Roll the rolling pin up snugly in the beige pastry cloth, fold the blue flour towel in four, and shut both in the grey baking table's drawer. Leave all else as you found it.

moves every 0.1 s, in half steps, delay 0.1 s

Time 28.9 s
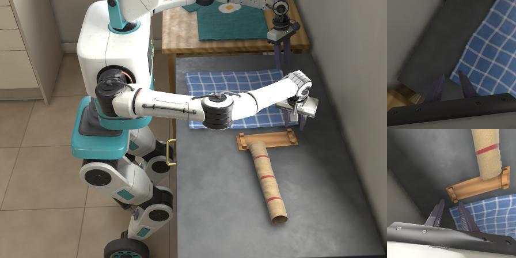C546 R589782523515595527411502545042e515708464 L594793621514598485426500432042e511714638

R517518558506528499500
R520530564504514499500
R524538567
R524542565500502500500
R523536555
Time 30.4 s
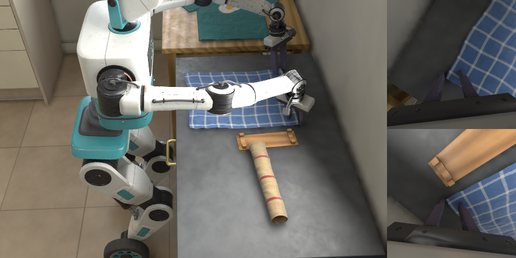C546 R596800546520594527420500560042e518721492 L591800621514598485426500432041e509717641

R478500516 L479500483
hold
hold
R500500500500500500493 L500500500500500500493
R500500500500500500493 L500502498500500500493
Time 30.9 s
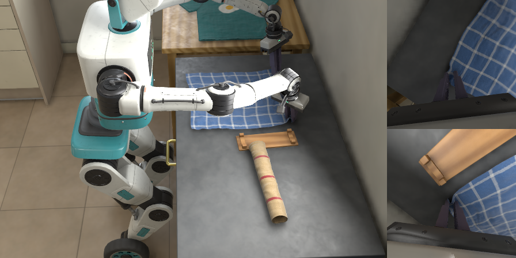C546 R592800549521594527420500560005e519719489 L588800618514598485426500432006e507715645

R500500500500500500495 L500502500500500500495
hold
hold
hold
hold
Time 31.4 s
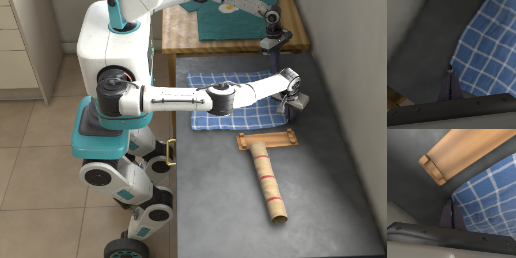C546 R592800549521594527420500561002e519719489 L588800618514598485426500433002e507715645

hold
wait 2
R490478498 L490478500
R477454497500498500500 L478454499
R461438496498488498500 L461436498502512498500
R445434496493478497500e497440454 L445432498502524498500
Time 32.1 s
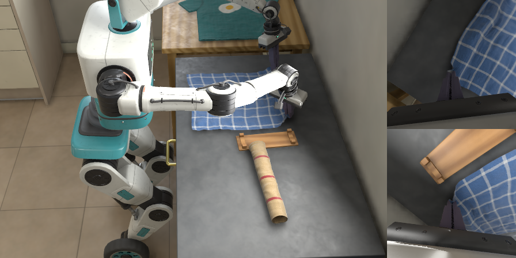C546 R589793549521594527419501559002e519715484 L584794617515598485425501433002e505711648

R433428496491468497500e491434453 L431428498501532496500e446452559
R422426496490462498500 L423426498503538493500
R418424494489460496500 L418424496503540495500
R418424492489460496500 L418424496503540495500
R418426492488460498500 L419426498503542495500
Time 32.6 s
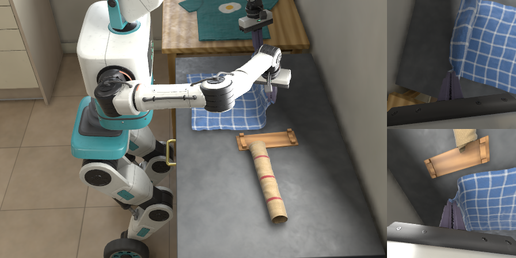C546 R569773548517595526405509530002e516698471 L564774616516597482408508461002e491700664

R416432493487458496500 L415432499503542495500
R407454490489454494500 L407452498503546493500
R399480489493452491500 L399478499502550490500
R403516491498454490500e481496452 L399514499498548488500
R408546494504456489500e483508452 L405544498494544489500
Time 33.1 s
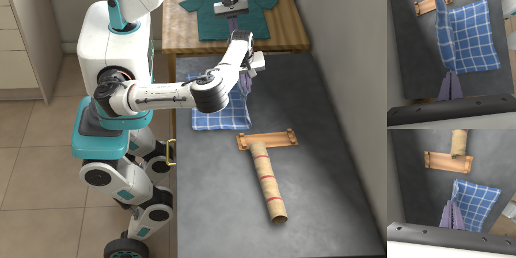C546 R547761546515596524402517493002e510688460 L542761615516596478401516498002e472700676

R414566493506460489500e487524453 L413564497494540489500
R418572494506462489500 L417572497494538487500
R418574494506462489500 L417574497494538487500
R418574496508464489500 L417574499494536489500
R424568495506466489500 L423570498495534491500
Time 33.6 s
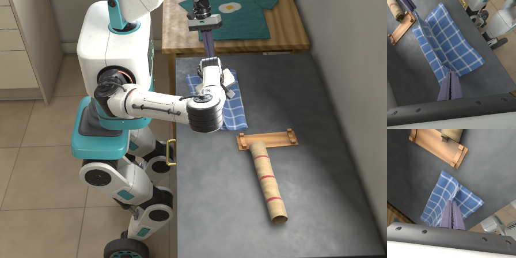C546 R521779544515592537415531456002e506695449 L515779614518592465412531535002e447713684

R433560496505470491500 L433562498495530491500
R449550498503482495500 L449550500497520494500e448520494
R463542498502492498500 L462540500500508498500
R471536498 L471536498
R475532498e505526507 L476534500
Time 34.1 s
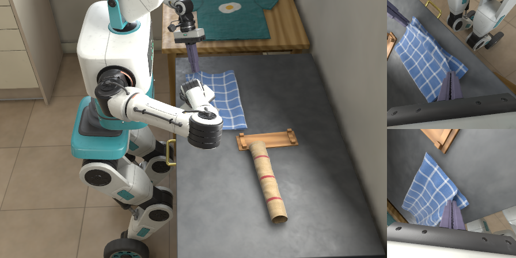C546 R506794544513589543427538443002e507706445 L500794613517589459422538550002e429719683

R486520498e505510503 L486520500
hold
hold
hold
hold
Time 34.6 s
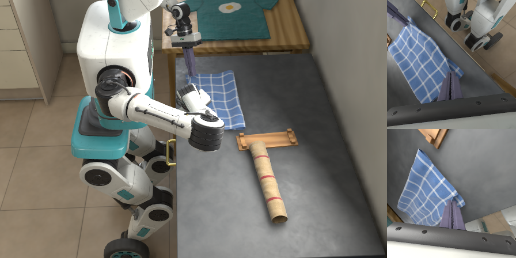C546 R503797543513590543427537443002e507710446 L498797613517590459422537550002e427719683

R500500500500500500524 L500500500500500500524
R500500500
hold
hold
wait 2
R498500498498500502500 L498500502502500502500
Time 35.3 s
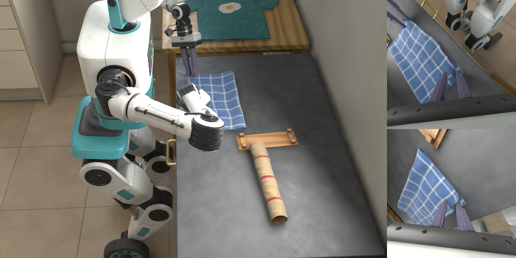C546 R503797543513590543427537443026e507710446 L498797613517590459422537550026e427719683

R488498490485500519500 L487498508511500519500
R479492483473500533500 L478492514521500533500
R481472485476500530500 L480474515521500531500
R484456490487498520524 L487458508516502522524
R491456493491488507500 L512454484510514511500
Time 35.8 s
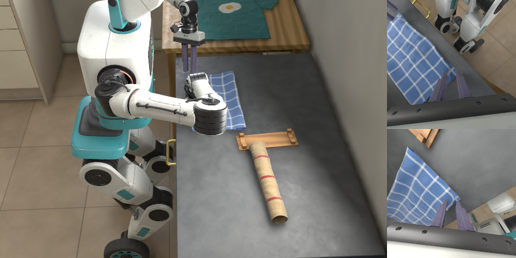C546 R500793540495596528422514439026e510701452 L494794616498596471416514553026e439716684

R499468496494474499500 L543458461507528503500
R506486499493460495500 L568472441508540501500
R510498498493450491500 L583484422510548500500e673464441
R512504500493446491500 L590492415510552500500e669470415
R514504500493446491500 L590492415510552498500e647476401
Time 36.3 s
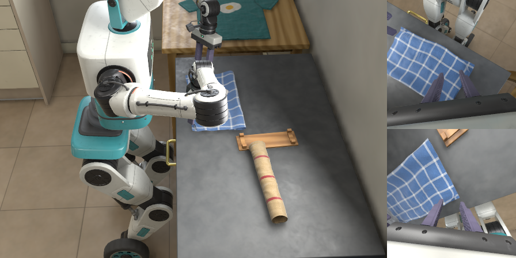C546 R501788540490598519447511416050e511697455 L510785602487598483439505579050e472707677

R514504500493446491500 L592492417510552497500e625482390
R512504500493446491500 L591492417510552498500e607488380
R512504498493446491500 L586494414510552498500e590492373
R512504498495452491500 L577498409508550497500e573498369
R508502501497470494500 L559506400506534497500e556506374
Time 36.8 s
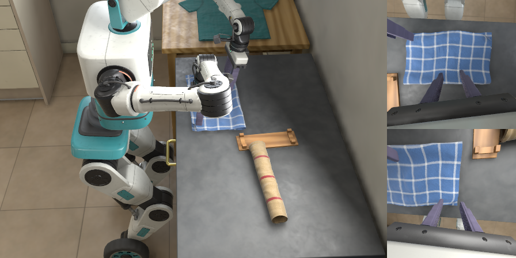C546 R504789540492599507496506400050e514696464 L534783578483598500484497599050e506702645

L542514388504516497500e540516381
L523520383e527518387
L511522387499502496500
L504520408
L504514435
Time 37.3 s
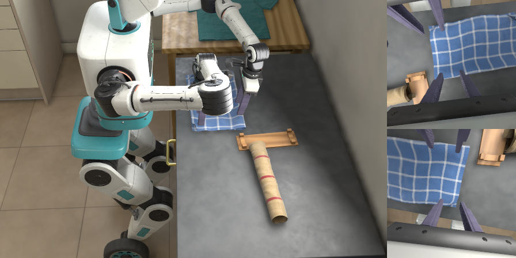C546 R505789540493600505505505400050e514696466 L541787548483598505496494600050e517706611

R500500500 L503508467
hold
hold
hold
hold
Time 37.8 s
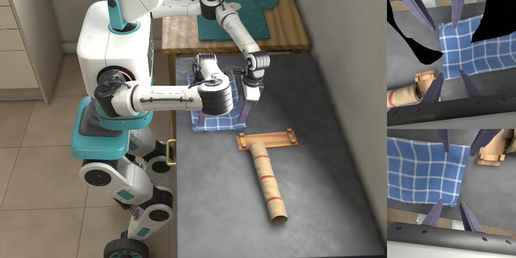C546 R505789540493600505505506400050e514696465 L541789541484599505496494600050e517708603

hold
R500520498500498500500 L497522496500498500500
R500540498500496500500 L495542493500496500500
R500546498500496500500e507522509 L493546491500496500500
R500540498e505516509 L495540493
R500530498500498500500 L497530496500498500500
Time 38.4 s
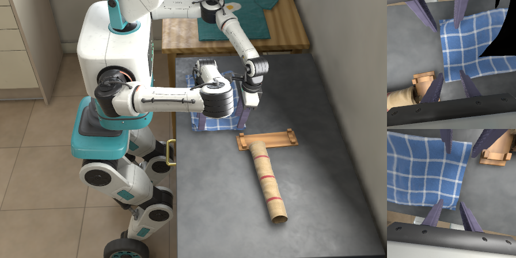C546 R505796539493600505507505400050e515700466 L541796540484599504493495600050e517712602

R501522504500498500466 L498522502500498500467
R499510520 L497510519
R497502533 L497504533
R498500525 L498500527
R500500510 L500500512
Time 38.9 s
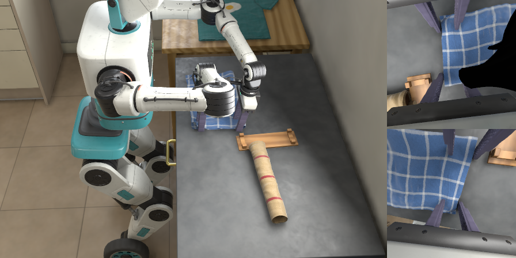C546 R505801542492600505508505400040e517703471 L540800542484599504492495600050e517714605

hold
R500502500500500500492 L500500500500500500491
R500502500500500500492 L500502500500500500491
R500502498500500500495
R500502498500500500495
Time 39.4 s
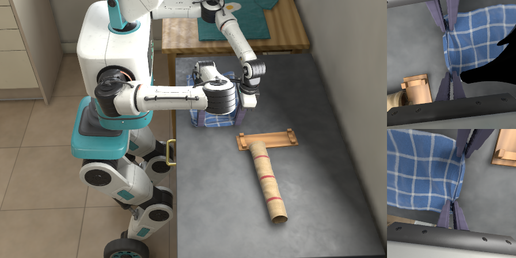C546 R504800544493600505508505400010e517703473 L540800545484599504492495600008e517714606

R500502498500500500495
hold
hold
hold
hold
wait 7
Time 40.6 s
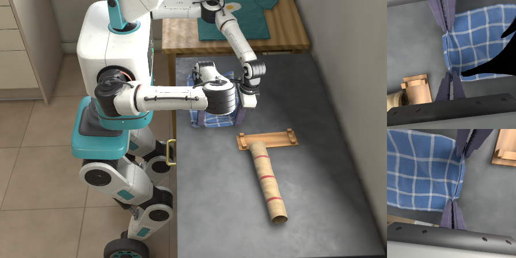C546 R504800544493600505508506400003e517703472 L540800545484599504492495600008e517714606

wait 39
R500478500 L500478498
R500454498 L502452498
R501436494 L501434494500500500495
R500428486 L500428488
R501418480e479450469 L501418478
